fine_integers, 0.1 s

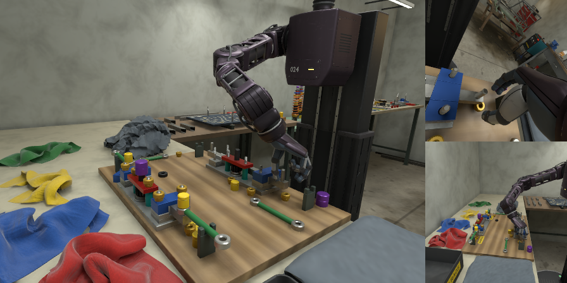R 373 172 82, 0 0 -100, -86 51 0, 40, tips 13 13 105, 20 65 105, 6 66 105, -8 34 55, -19 34 49. Base. Camera 879 545 319, -58 -78 -25, -81 59 3
37322,17203,8202,15603,-27252,13,4043,1261,1267,10455,1988,6548,10531,577,6593,10540,-838,3392,5505,-1851,3369,4910,0,0,0

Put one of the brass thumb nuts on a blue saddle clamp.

37411,17075,5468,15632,-27310,2,4066,1262,1233,10451,1993,6565,10533,575,6601,10538,-843,3328,5444,-1839,3367,4915,-3,-1,-1
